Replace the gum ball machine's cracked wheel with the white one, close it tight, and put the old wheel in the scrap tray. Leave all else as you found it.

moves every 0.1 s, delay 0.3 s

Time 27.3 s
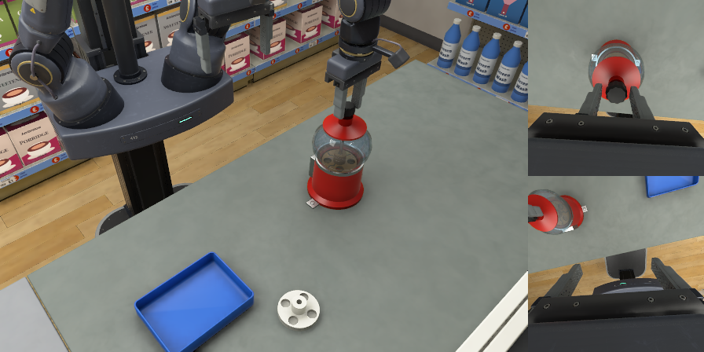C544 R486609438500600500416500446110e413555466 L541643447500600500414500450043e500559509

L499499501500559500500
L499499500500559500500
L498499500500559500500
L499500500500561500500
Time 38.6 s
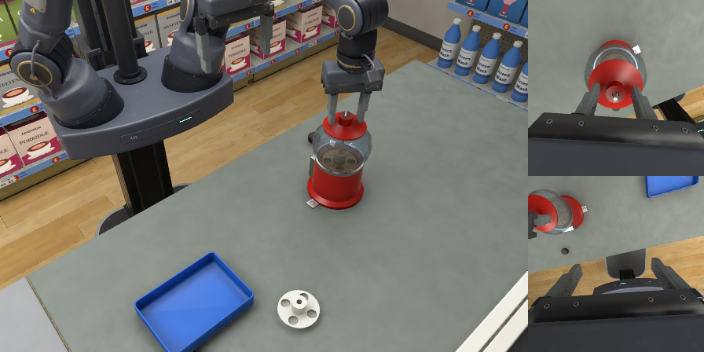C544 R486609438500600500416500446110e413554466 L541649447500600500401500488050e498559505

L499499500
hold
hold
hold
hold
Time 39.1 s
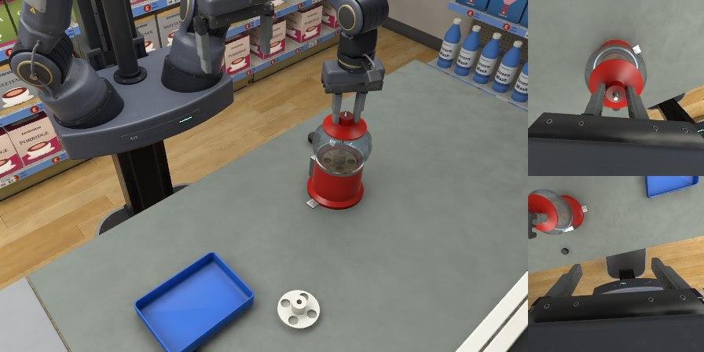C544 R486609438500600500416500446110e413554466 L541648447500600500401500488028e498559505

hold
L499492500
L499483500
L498474501
L498469501
L499467501
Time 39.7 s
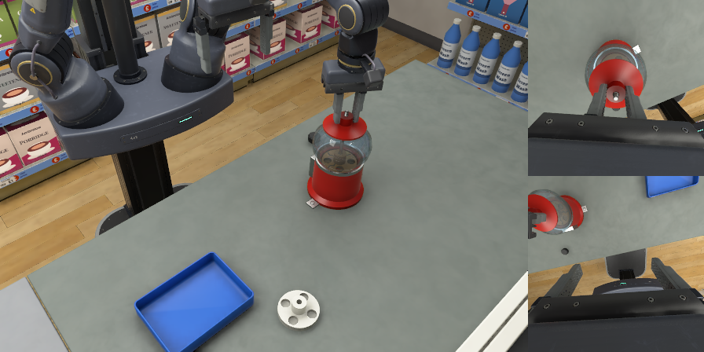C544 R486609438500600500416500446110e413554466 L541648446500600500401500488027e498559505

L502470503
L512478512
L522489523
L533496533
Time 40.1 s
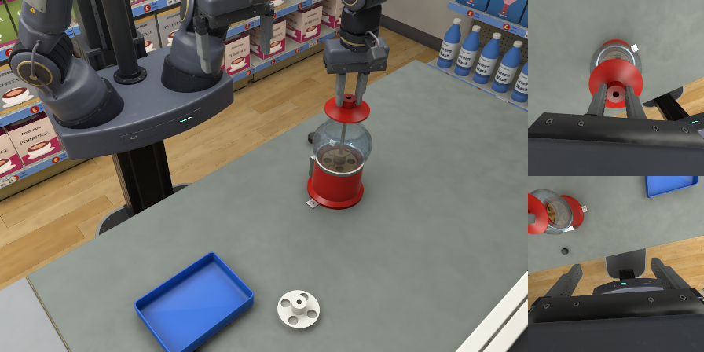C544 R486609438500600500416500446110e413554466 L541636447500600500401500488027e496557508

L538499537
L540502539
L538507537
L536518535
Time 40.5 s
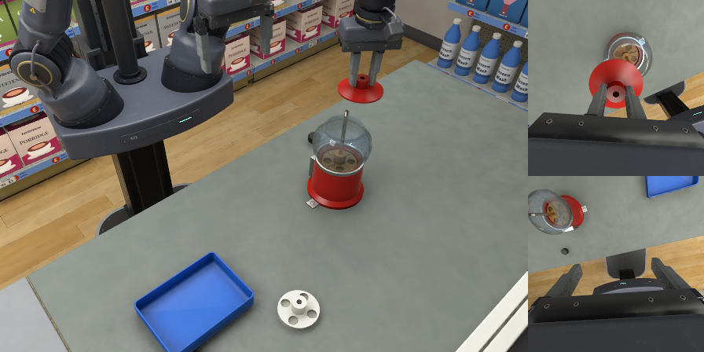C544 R486609438500600500416500446110e413554466 L552630457499600500401499488027e500557514

L530530530500500499500
L522542523
L514549514
L506554507
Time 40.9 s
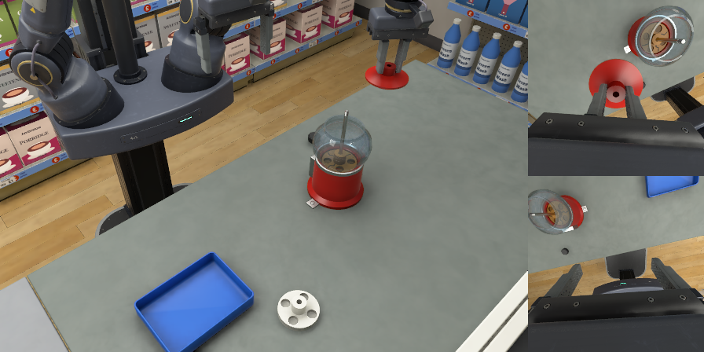C544 R486609438500600500416500446110e413554466 L566634471499600500401499488027e504559516

L501553502
L498553500e514517484
L498554500e515520483
L499553501e516522484
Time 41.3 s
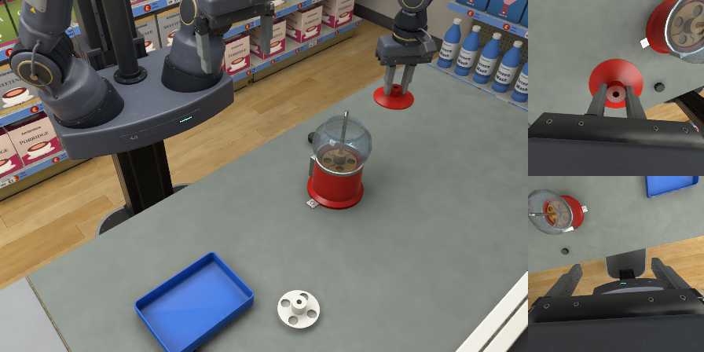C544 R486609438500600500416500446110e413554466 L573658478500600500401500488027e513566513

L499551501
L498539500
L498527500
L499518500
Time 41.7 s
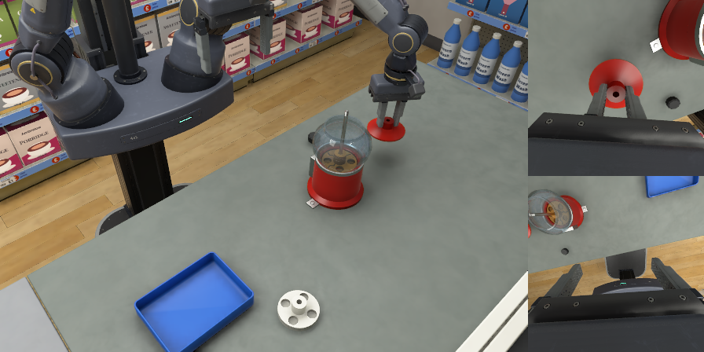C544 R486609438500600500416500446110e413554466 L573678478500600500401500488027e518572508

L499513501500500500522
L499505500
hold
hold
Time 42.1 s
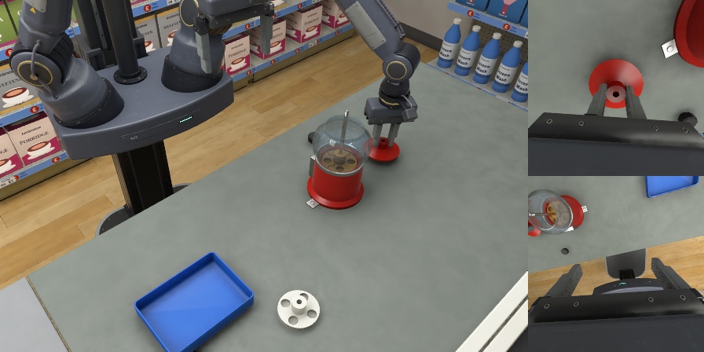C544 R486609438500600500416500446110e413554466 L573693478500600500401500488027e523580504

hold
hold
hold
hold
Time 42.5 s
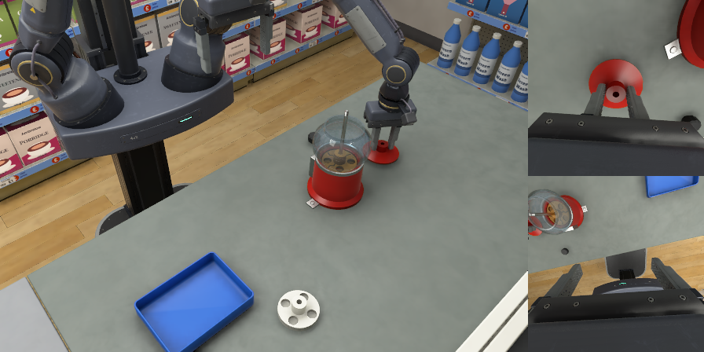C544 R486609438500600500416500446110e413554466 L573694478500600500401500488047e523580504

L499490501
L499479501
L498463500
L498451500500500500540
L499443500500500500540
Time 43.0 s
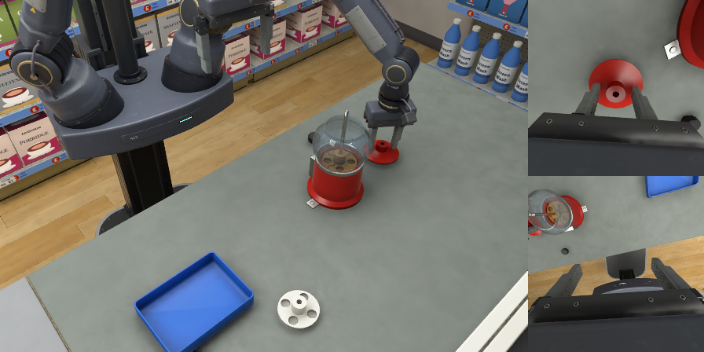C544 R486609438500600500416500446110e413554466 L573691478500600500401500488049e522578505

L499440500500500500540
L498441499500500500540
L496442498500500500535
L490444492
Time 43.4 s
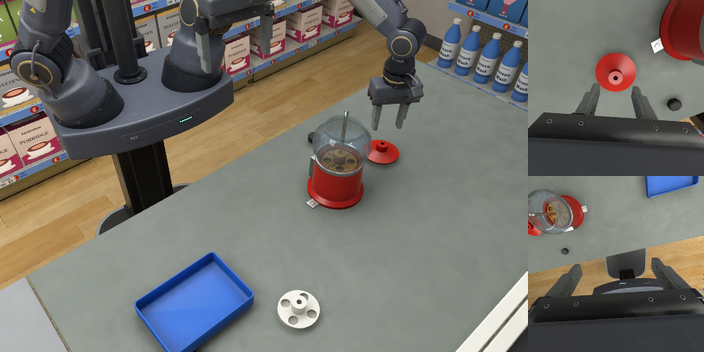C544 R486609438500600500416500446110e413554466 L573674478500600500401500489054e516571509

L482449485
L471459475
L464471468
L459484462
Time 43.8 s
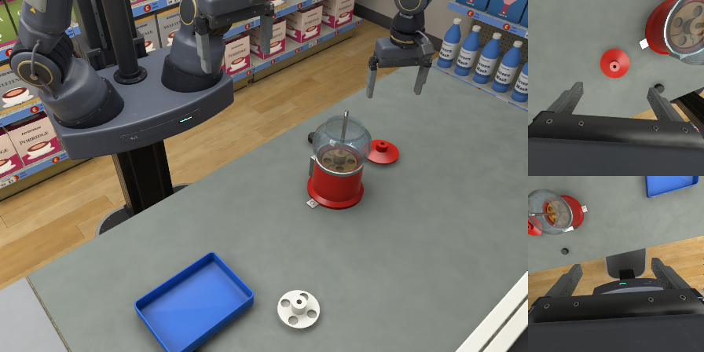C544 R486609438500600500416500446110e413554466 L572650476500600500401500488103e509563515

L457493461e484496486
L456500461
L459505464
L470519473
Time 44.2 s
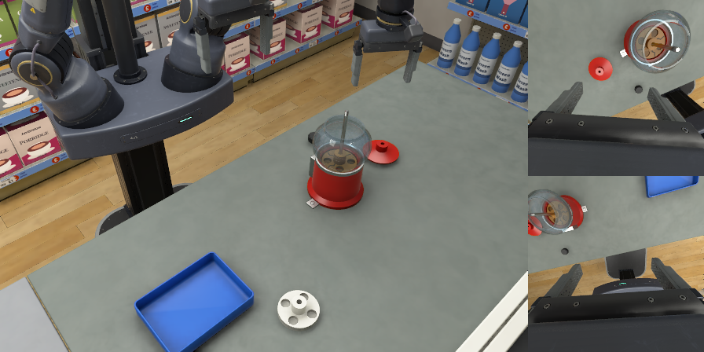C544 R486609438500600500416500446110e413554466 L558637464500600500401500488103e502558515

L481531484
L491533493
L496528498
L499519501
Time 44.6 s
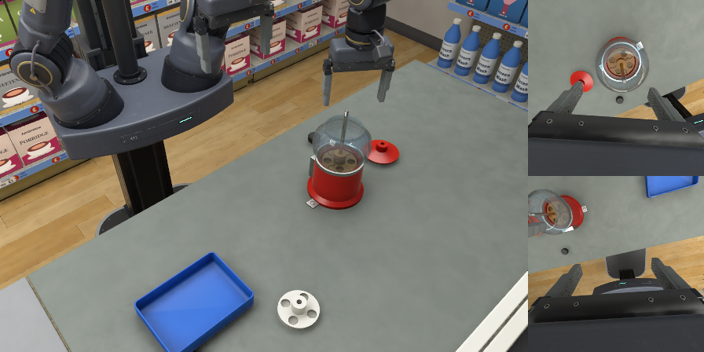C544 R486609438500600500416500446110e413555466 L542642448500600500401500488103e497559506

L499514501
L499507501
hold
hold
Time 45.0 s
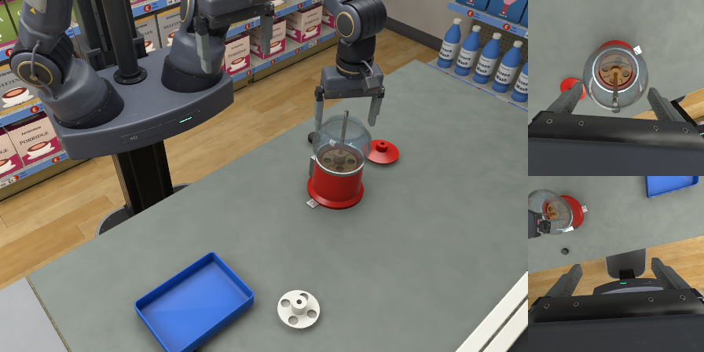C544 R486609438500600500416500446110e413555466 L541652447500600500401500488103e498560504

L499499500500500500496
L499499500
hold
hold
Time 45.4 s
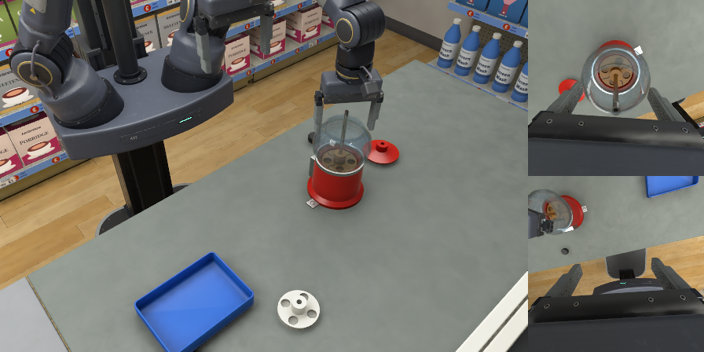C544 R486609438500600500416500446110e413555466 L541655447500600500401500488103e499561503

hold
L499499501500500500496
hold
L499499500500500500496
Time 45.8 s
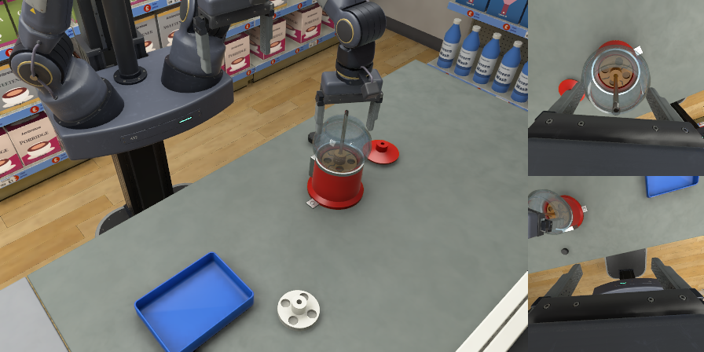C544 R486609438500600500416500446110e413555466 L541655447500600500401500488099e499561503

hold
L498499500500500499496
hold
L499499501500500500496
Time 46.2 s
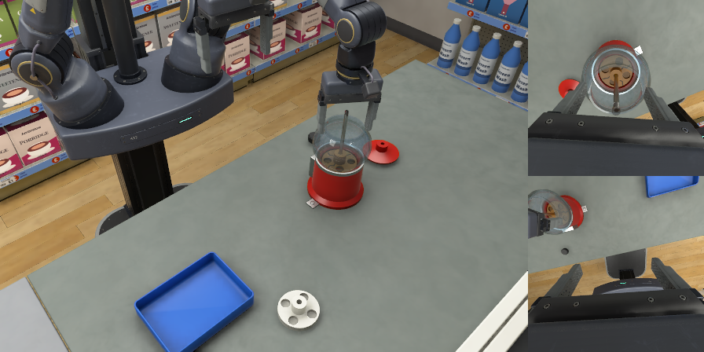C544 R486609438500600500416500446110e413555466 L541655447500600500401500488091e499561503

hold
L499499500500500500496
hold
hold
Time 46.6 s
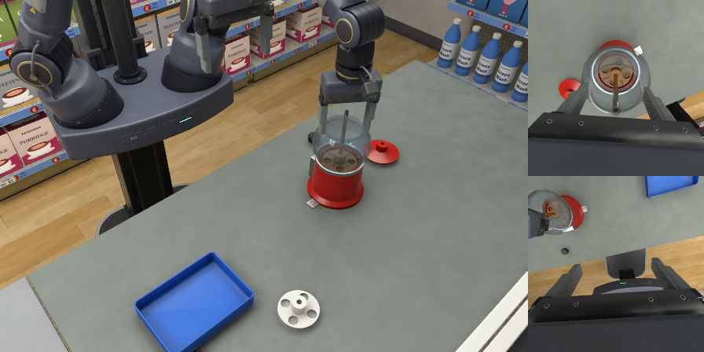C544 R486609438500600500416500446110e413555466 L541655447500600500401500488084e499561503

hold
L499499501
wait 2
R503505502498497499460 L499492500
R510513503495493497460 L499484500
R519525505492488493460 L499470500
R527533507489484490460 L498459501
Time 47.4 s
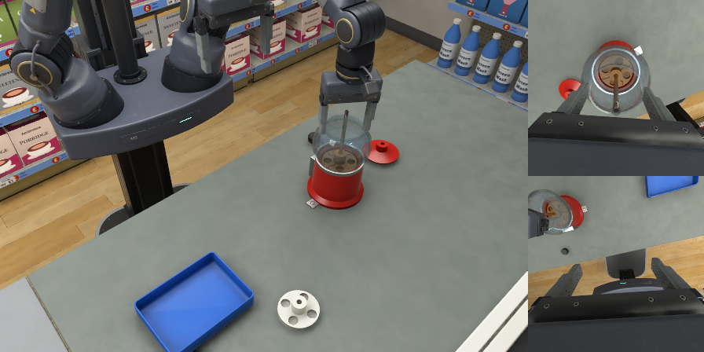C544 R486609438500600500416500446110e413555466 L541655447500600500401500488084e499561503

R531538508487482488460 L498450501
R534541509487480487473 L498444500
R534540510488479486500 L499443500
R535541510489479484500 L501446502
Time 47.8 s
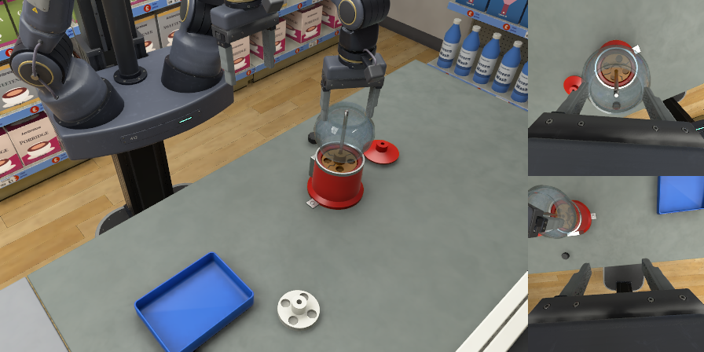C544 R496621440511599488428500431066e414555470 L541641447500600500401500488084e496558508

R535540511491479483500 L507460511
R536540511492480483500 L515474522
R536540511494481484500 L525488533
R536541509495484486500 L532495541
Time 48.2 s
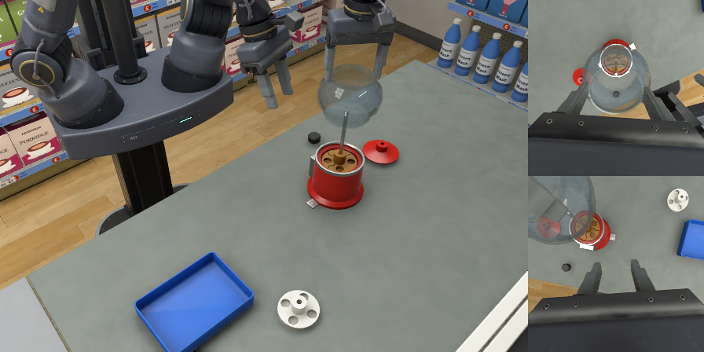C544 R511638444536591480451500413046e418557471 L542618447500600500401500488084e495556511

R534539504497488489500 L534499543
R532538501498492493500 L535499545
R524528498499496496500 L533499543
R515519497500499498500 L530499541
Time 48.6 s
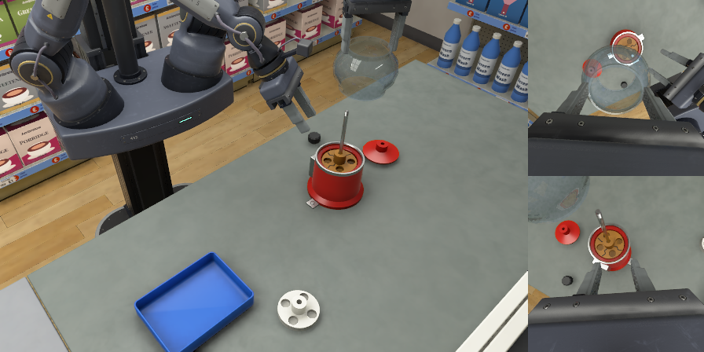C544 R524653448557581484473500404046e426562468 L551614459500600500401500489084e497555516

R506508498 L522499531
L514498520
R499499500 L506498509
L501499503
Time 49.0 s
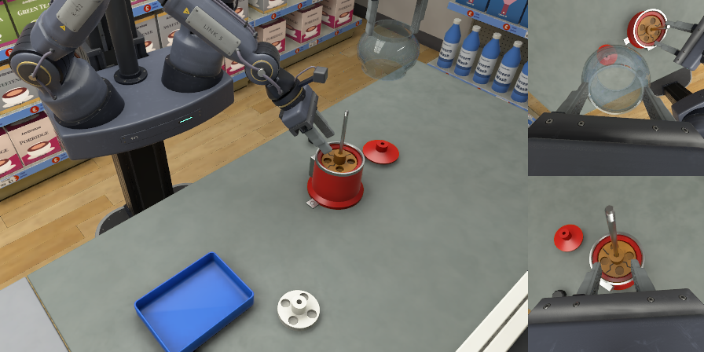C544 R535667448563577487480500402046e437573465 L567614479500600500401500488084e501556523

hold
hold
hold
hold
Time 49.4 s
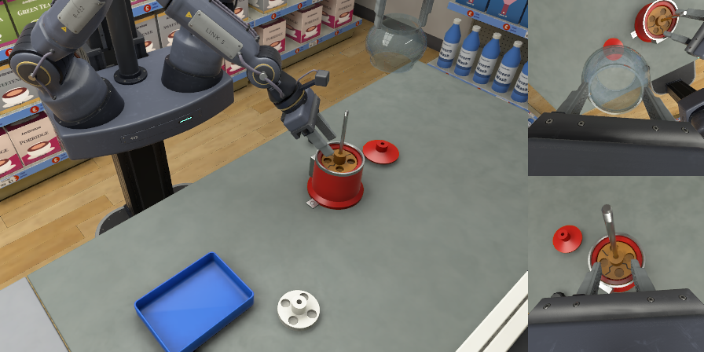C544 R536667448563577487480500402046e438573465 L570614483500600500401500488084e502556523

R498498501
hold
hold
R498499500
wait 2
R502503499
R506508498
R510514498
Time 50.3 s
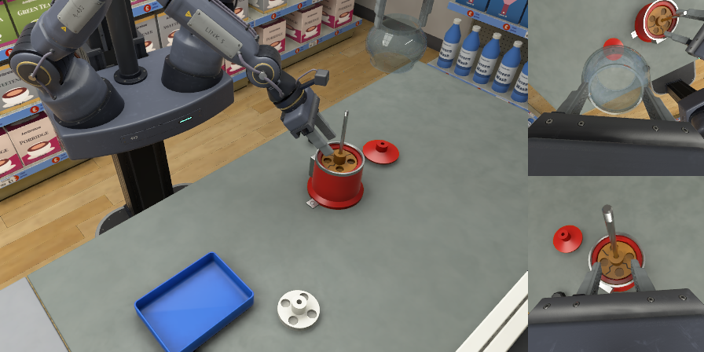C544 R535667448563577487480500402046e437573465 L569614483500600500401500488084e502556523

R511515498
R510513497
R507509498
R502504499
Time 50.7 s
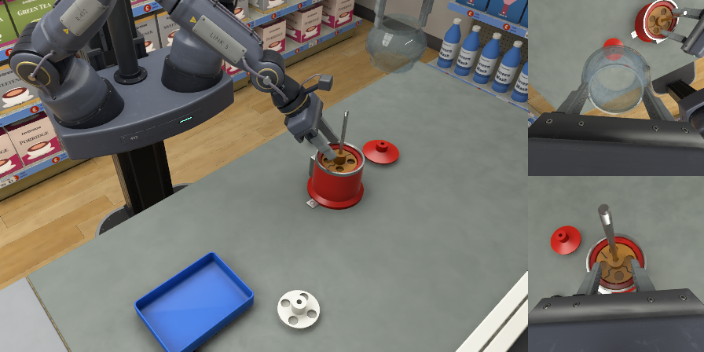C544 R538670447563577487480500402046e440576464 L569614483500600500401500488084e502556523

hold
hold
R499499501500500500468
hold
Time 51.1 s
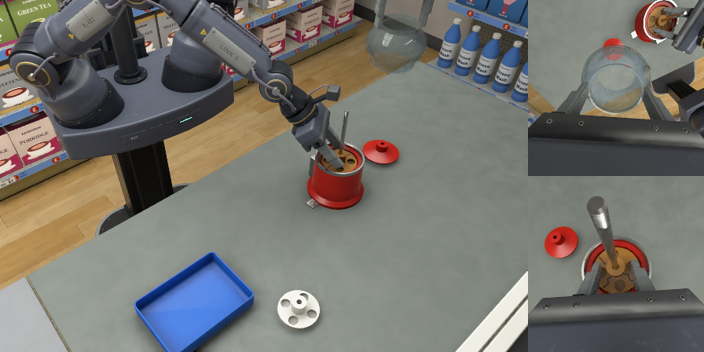C544 R542674446563577487480500402046e443581463 L570614483500600500401500488084e502556523

hold
hold
hold
hold
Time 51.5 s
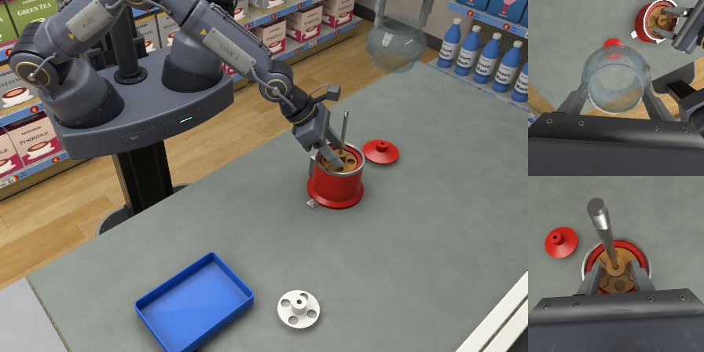C544 R542674446563577487480500402046e443581463 L569614483500600500401500488084e502556523

hold
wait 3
R498493500
R498484500
R499471500
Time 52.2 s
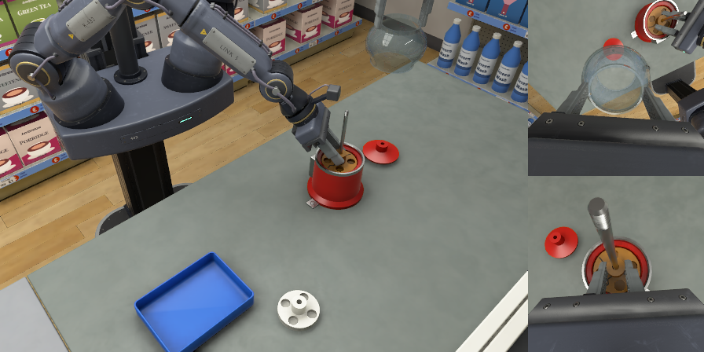C544 R542674446563577487480500402026e444581463 L569614483500600500401500488084e502556523

R499461500
R499456501
R499454501
R499453500
